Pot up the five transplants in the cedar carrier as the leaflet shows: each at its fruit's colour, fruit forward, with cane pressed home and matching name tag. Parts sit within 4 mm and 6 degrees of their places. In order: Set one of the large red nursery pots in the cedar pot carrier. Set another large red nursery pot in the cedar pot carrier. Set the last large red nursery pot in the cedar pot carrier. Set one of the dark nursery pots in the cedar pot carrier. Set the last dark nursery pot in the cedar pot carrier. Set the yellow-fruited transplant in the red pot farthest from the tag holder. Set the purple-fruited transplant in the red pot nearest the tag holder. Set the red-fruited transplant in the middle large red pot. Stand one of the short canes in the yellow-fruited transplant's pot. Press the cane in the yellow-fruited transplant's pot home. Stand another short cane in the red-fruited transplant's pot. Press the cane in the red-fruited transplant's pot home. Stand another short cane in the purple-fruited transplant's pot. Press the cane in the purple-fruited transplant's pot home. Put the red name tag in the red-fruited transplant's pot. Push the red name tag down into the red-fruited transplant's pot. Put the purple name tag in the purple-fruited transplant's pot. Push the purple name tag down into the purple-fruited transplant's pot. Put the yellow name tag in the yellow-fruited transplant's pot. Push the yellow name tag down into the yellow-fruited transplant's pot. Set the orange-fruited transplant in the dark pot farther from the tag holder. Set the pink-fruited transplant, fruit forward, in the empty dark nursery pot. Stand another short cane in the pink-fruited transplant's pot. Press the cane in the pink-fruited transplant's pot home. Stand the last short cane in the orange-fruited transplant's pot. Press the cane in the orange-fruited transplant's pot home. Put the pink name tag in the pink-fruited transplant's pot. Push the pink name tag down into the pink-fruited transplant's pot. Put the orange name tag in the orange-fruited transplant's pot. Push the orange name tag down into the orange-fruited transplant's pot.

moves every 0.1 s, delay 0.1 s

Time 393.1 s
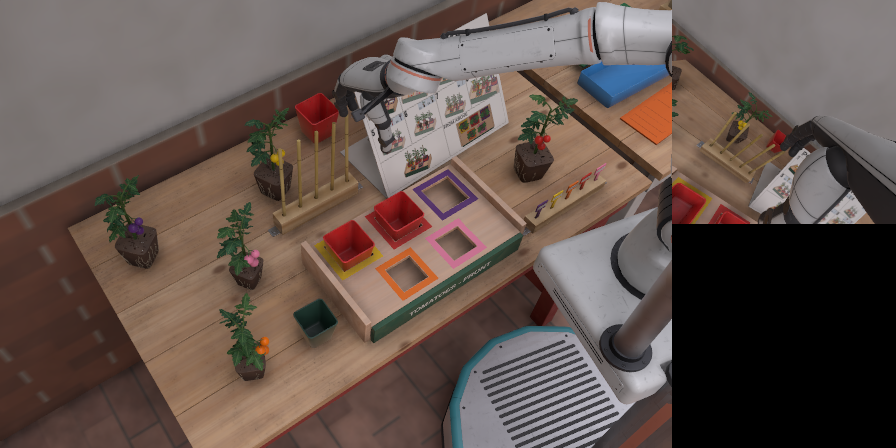C554 R516753492510599505443501582108t521502677i534631678m509631678r486557594l470556584e624652433

R488499551
R488499551
R488499551501500501500
R488499551
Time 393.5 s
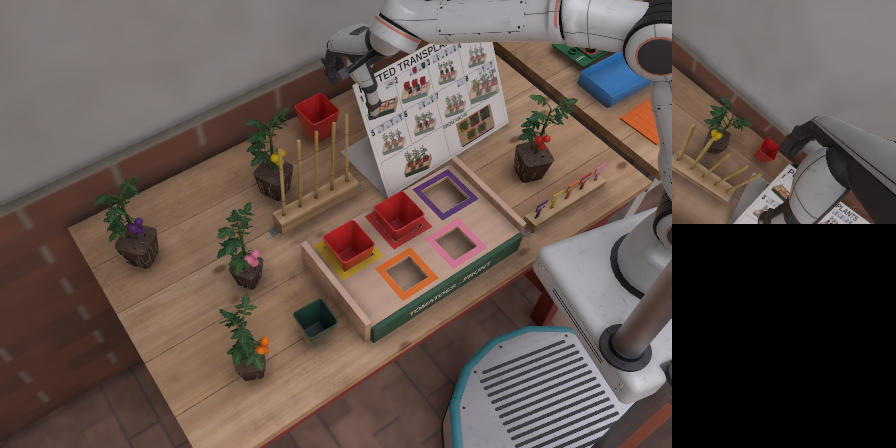C554 R510753514511599504443502582108t521502677i534631678m509631678r486557594l470556584e615657442

R488499551
R488500551
R488503550501500501500
R487509547
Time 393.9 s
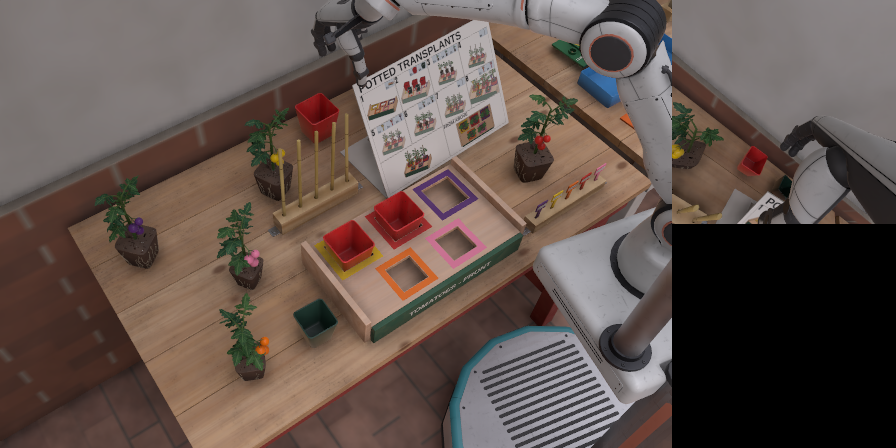C554 R504753537511599504443503582108t521502677i534631678m509631678r486557594l470556584e605667455

R487523540
R488536531
R490545520
R491549512
